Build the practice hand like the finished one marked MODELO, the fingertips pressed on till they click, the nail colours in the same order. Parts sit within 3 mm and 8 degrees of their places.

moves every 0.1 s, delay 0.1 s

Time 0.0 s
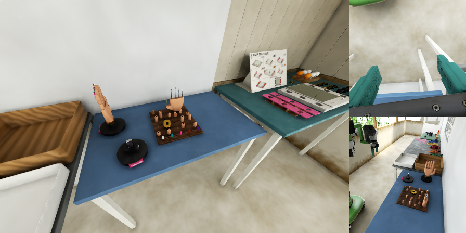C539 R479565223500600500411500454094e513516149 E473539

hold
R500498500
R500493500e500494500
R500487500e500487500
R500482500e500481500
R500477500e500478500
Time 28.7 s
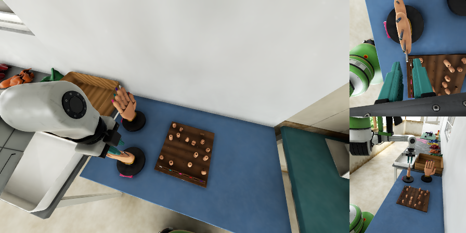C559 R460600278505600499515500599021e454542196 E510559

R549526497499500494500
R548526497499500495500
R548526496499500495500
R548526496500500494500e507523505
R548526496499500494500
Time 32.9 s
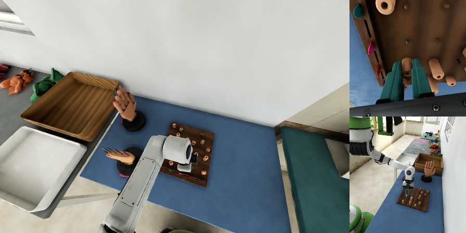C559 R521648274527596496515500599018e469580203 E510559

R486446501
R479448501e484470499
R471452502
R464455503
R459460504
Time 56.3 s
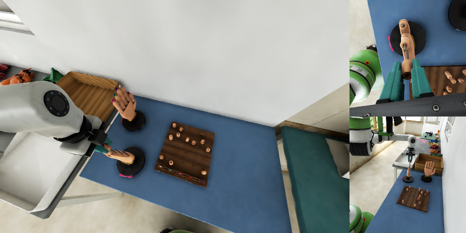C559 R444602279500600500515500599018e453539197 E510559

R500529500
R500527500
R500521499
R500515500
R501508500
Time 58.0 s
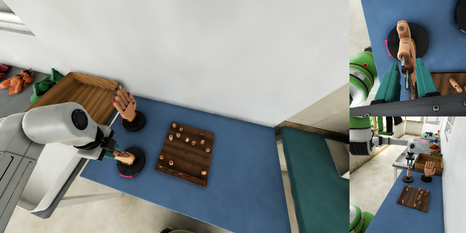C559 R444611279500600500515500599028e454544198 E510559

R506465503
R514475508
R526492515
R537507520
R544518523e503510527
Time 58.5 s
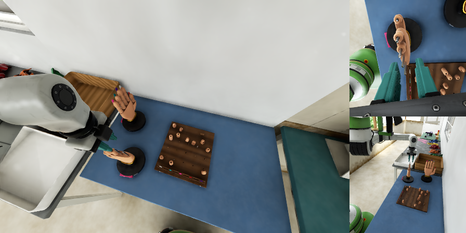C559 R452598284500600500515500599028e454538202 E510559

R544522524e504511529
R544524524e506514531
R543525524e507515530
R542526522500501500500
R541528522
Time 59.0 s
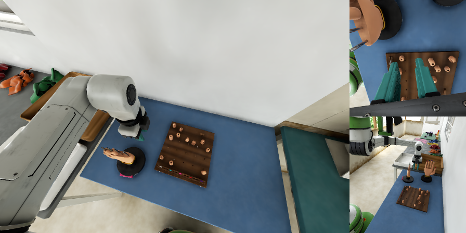C559 R475610296500600500515500599028e457545218 E510559

R539531521
R536535519
R531540516
R525542513
R515539509e513520513
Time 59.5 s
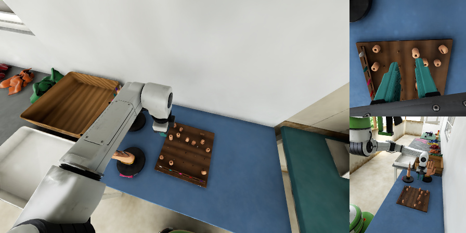C559 R493629307500600499515501599028e464558232 E510559

R508534504e509514507
R503526501
R501518500
R499508500
R500502500
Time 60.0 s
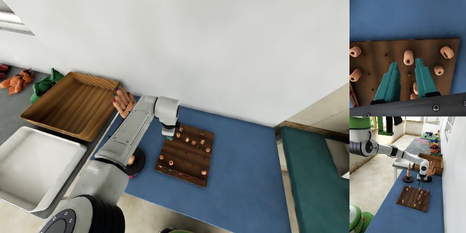C559 R496643308500600500515500599028e468563234 E510559

hold
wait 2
R501507501
R502514501500499500500
R502518500
R500517500
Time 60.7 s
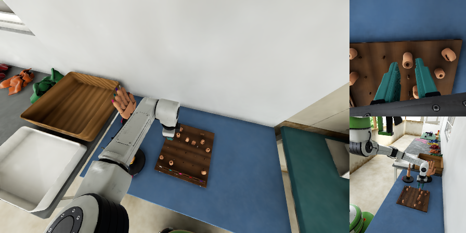C559 R497647309500600500515500599028e469566234 E510559

R500516500
R500512500
R500506499
hold
hold
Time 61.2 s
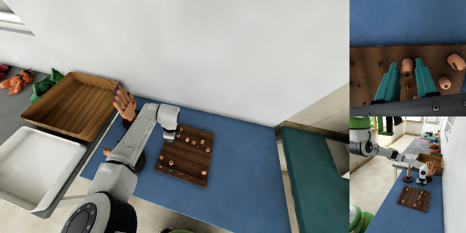C559 R497653309500600500515500599028e471569235 E510559

R500500500500500500482
hold
hold
hold
hold
hold
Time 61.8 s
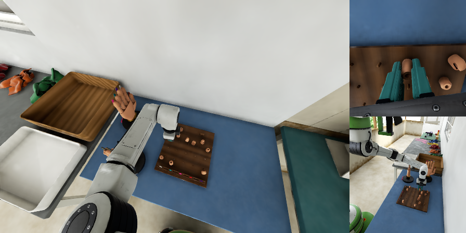C559 R497654309500600500515500599018e471569235 E510559

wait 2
R500489500
R500478500501500500500
R498464499
R496456497e487476496
R491450495e485472493
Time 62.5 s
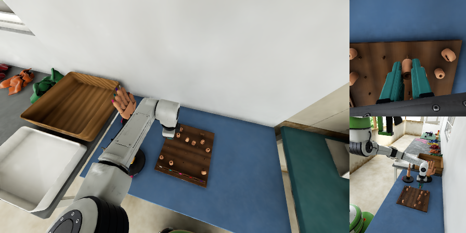C559 R496640308500600501514499599018e467562233 E510559

R487450492e485473489
R482453488e485474485
R478455485
R473458483
R471460481
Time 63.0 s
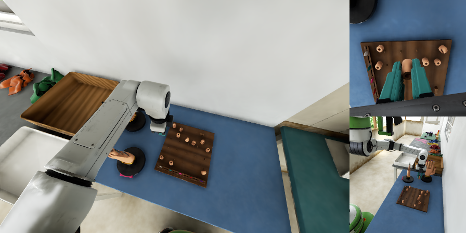C559 R486616302500600501515499599018e459549224 E510559

R468463480
R467466479
R465467478
R464468477e493478473
R464470476e494477471
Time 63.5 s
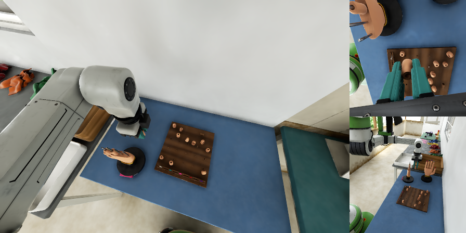C559 R468598290500600501515499599018e454538209 E510559

R464472477e496481473
R466476478
R469483480
R477498485
R486510491
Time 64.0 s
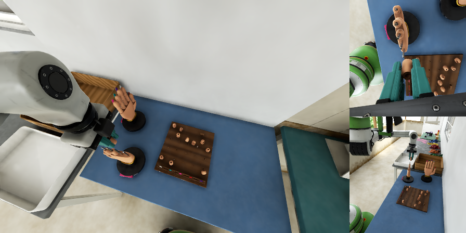C559 R453587280500600501515499599018e453532198 E510559

R493515496
R498513499
R500508500
hold
hold
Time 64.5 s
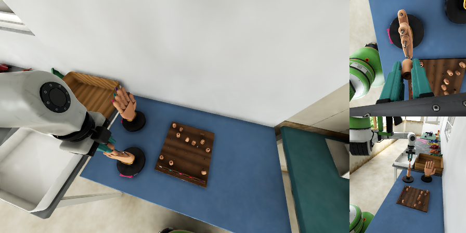C559 R450593278500600501515499599018e453535196 E510559

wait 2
R501508500
R501516499499500499500
R501517499
R500514500
R500517500e501507501
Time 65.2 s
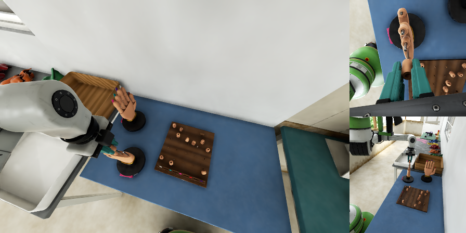C559 R450599278501600500515500599018e454539196 E510559

R500524500e501508502
R500529500e502513501
R500530500
R501525500
R500518500
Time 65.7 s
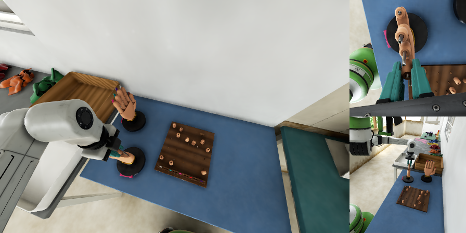C559 R450611278501600500515500599018e454544197 E510559

R500509500
hold
hold
R500500500500500500510
hold
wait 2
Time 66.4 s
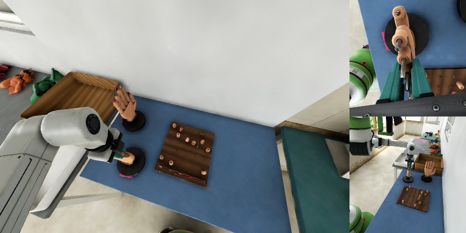C559 R450616278501600500515500599018e455547197 E510559

hold
hold
hold
hold
R500489499
R500477500
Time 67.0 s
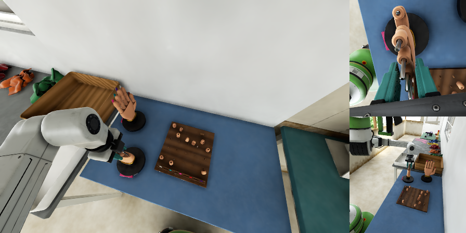C559 R450616278501600500515500599028e455547197 E510559

R500466500
R503464501
R510471506e497482504
R521484512500499500500
R532500519500498500500
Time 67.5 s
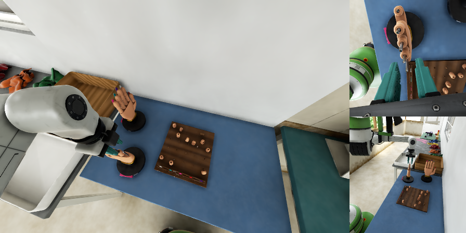C559 R455600281501600500514500599028e453538198 E510559

R540513523500497500500
R543522525500497500500
R543524525500497500500
R542525525500497500500e508514533
R542525525
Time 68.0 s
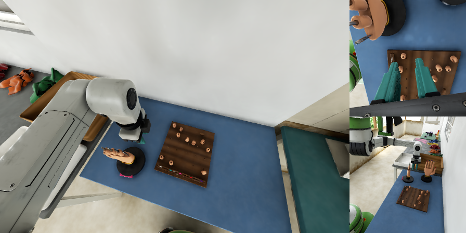C559 R474608292501600500509500600028e455544210 E510559

R542525525501498500500
R542526524501497500500
R541528524500497501500
R539531523500498501500
R534534520500498500500e519519529
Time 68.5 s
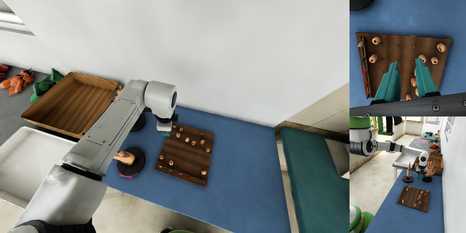C559 R498625307500600500504500600028e464556232 E510559

R529537517501498500500e518519524
R520537511
R511533506500499500500
R504525502
R501517501
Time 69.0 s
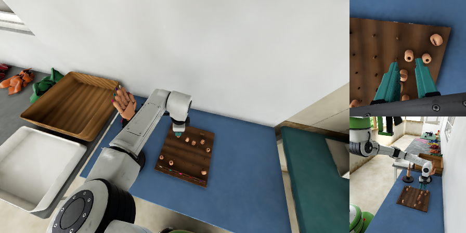C559 R507641312500600500502500600028e471563240 E510559

R500508500
hold
hold
hold
hold
R500507501
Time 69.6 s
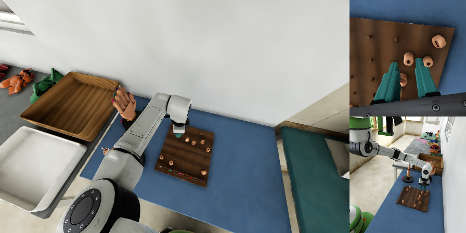C559 R507645312500600500502500600028e472566240 E510559

R501514501501500500500
R501517501
R500516500
R500514500
R500510500
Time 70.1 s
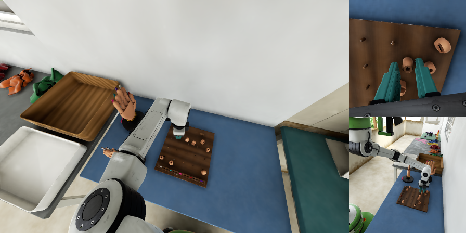C559 R507653313500600500502500600028e474570240 E510559

R500505500
hold
hold
R500499500500500500482
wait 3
R500500500
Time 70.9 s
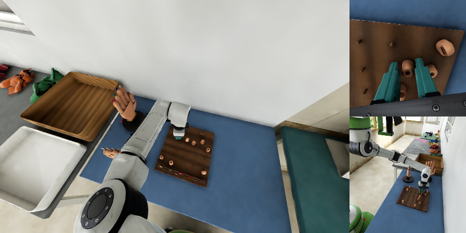C559 R507654313500600501502499600027e475571240 E510559

hold
hold
hold
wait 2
R500490500
R500478499e493487501
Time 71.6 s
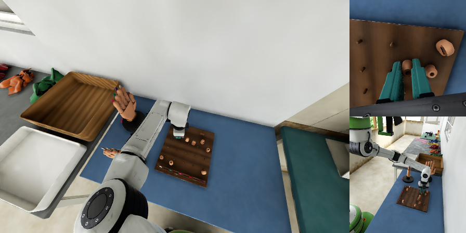C559 R507654313500600500502500600018e475571240 E510559

R497464498499500500500e488479499
R493455495e486477496
R487452491500501500500e482476488
R481453486e480475482
R475457483500502500500e480475478
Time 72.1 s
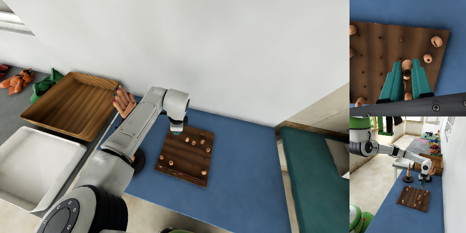C559 R503633310499600501503499600018e468561238 E510559

R472460481499502500500
R469462479499503500500
R467464477
R466467476500502499500
R465468476500503500500
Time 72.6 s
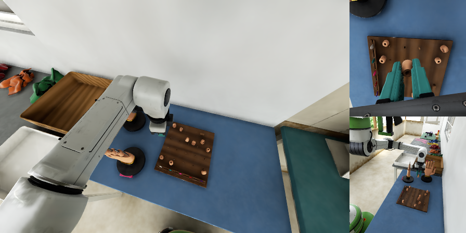C559 R487612299500600500507500600018e459549224 E510559

R464469475499503500500
R465468476499503500500e491478468
R464469475500502500500e493478468
R465470476500502500500e495480470
R466476477500502500500e497485473
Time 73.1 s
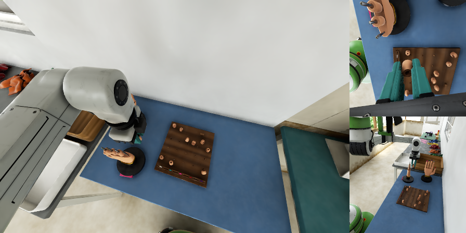C559 R468596286500600500511500599018e454539206 E510559

R470483479500502500500
R477497484500502500500
R485509490
R493515496
R498514498
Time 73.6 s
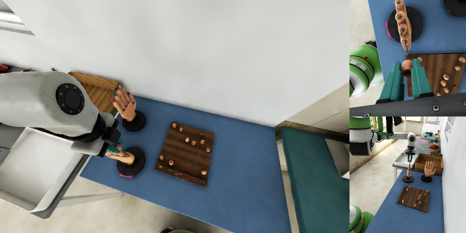C559 R456594277500600500514500599018e453536195 E510559

R500508499
R500503500
hold
hold
hold
R501506500
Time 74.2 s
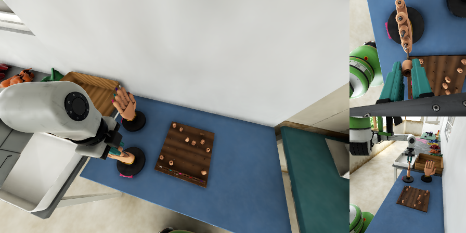C559 R456596277500600500514500599018e453538195 E510559

R501513500
R501515500
R500514500
R500515500e501505502
R500519500
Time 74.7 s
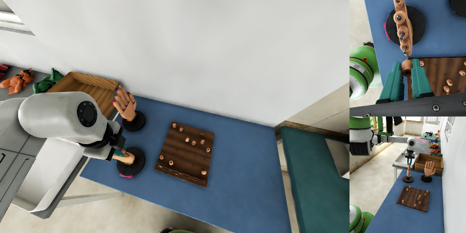C559 R456603277500600500514500599018e454541195 E510559

R500524500
R501527500
R501522500
R501516500
R500508500
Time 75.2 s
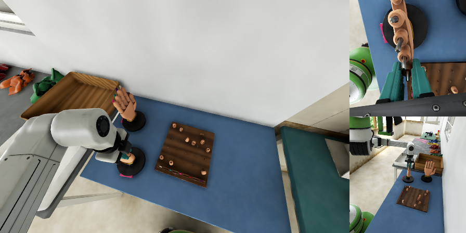C559 R456615277500600500514500599018e455547195 E510559

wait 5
R500499500
hold
hold
R500499500
hold
hold
R500500500499500500510
hold
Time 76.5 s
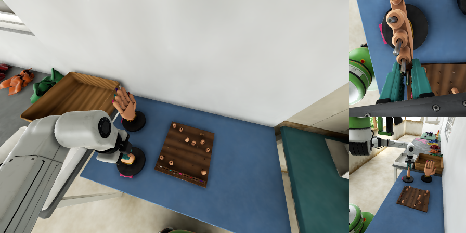C559 R456616278500600500514500599018e455549195 E510559

hold
R501499499
hold
hold
hold
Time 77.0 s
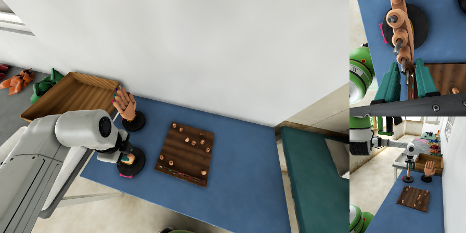C559 R456616277500600499514501599028e455548196 E510559

R500500500
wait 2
R500489500
R500478500
R501468501e496481500
R504467503e496479502
R514476511
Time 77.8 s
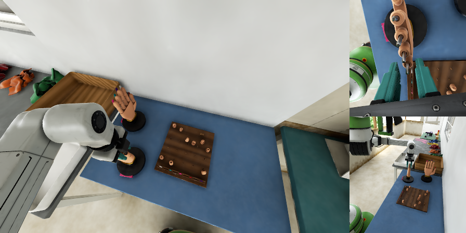C559 R457606278500600500514500599028e454542196 E510559

R526491520
R535505528
R539514531
R540520532
R540522531e509513539
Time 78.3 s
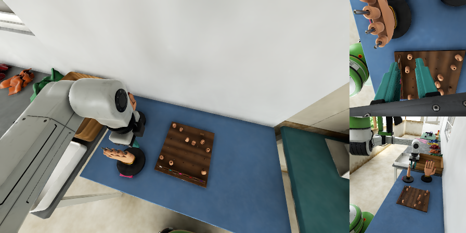C559 R470605289500600499514501599028e455543208 E510559

R539522531e511512539
R539522531e513513538
R540523531e516514539
R539524531e519514540
R538525530501501500500
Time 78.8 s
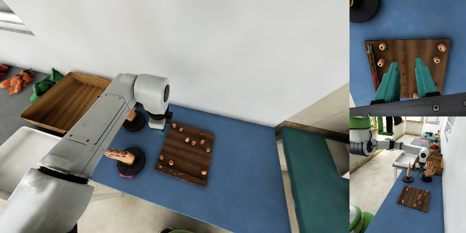C559 R493618307500600499514501599028e463552233 E510559

R536527528
R533532526
R528536522
R519536515
R510532508
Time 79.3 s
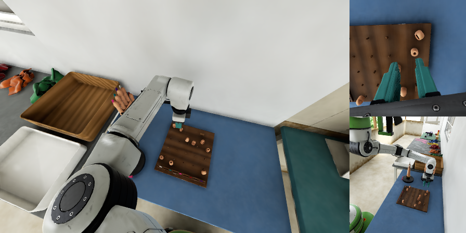C559 R510635321500600499515501599028e475562248 E510559

R504525503e508510504
R501517500
R500508500500500500500
hold
hold
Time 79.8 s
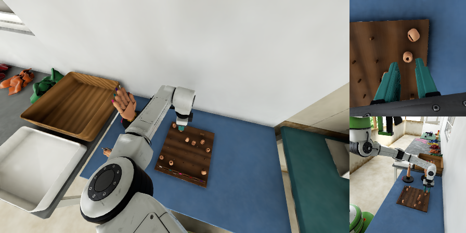C559 R511645322500600499515501599028e478565250 E510559

hold
hold
R500509500
R499518500501500500500
R500523499
R499521499
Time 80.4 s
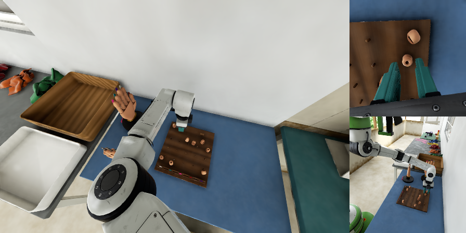C559 R511650322500600500515500599028e479567249 E510559

R500518500
R500514500
R500508500
hold
hold
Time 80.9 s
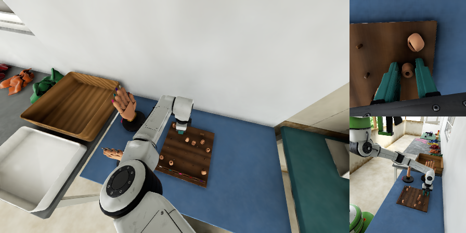C559 R511657322500600500515500599028e482571249 E510559

R500499500500500500482
hold
hold
hold
hold
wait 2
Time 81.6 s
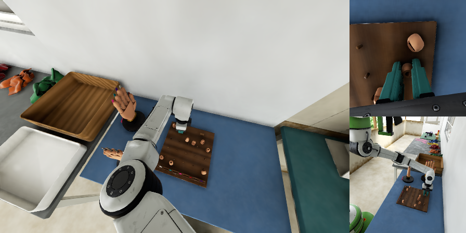C559 R511657322500600500515500599018e482571249 E510559

hold
R500489500
R499477499
R491464495e483480494
R483458490
R473457485
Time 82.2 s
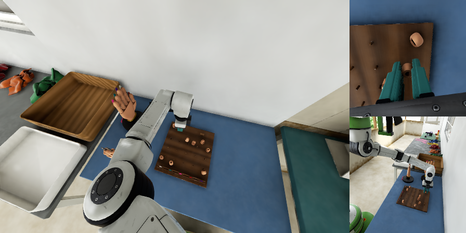C559 R509646321500600501515499599018e478567248 E510559

R467462481
R462465479
R461467478
R460468477e479479470
R460469477e481478470
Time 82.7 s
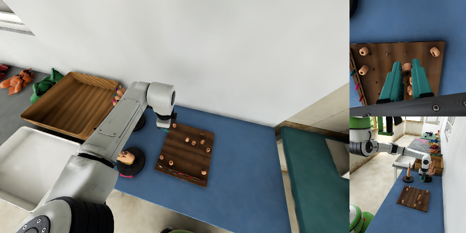C559 R488625309500600501515499599018e463554231 E510559

R460468478
R460468478
R459469477
R460469477
R460468478
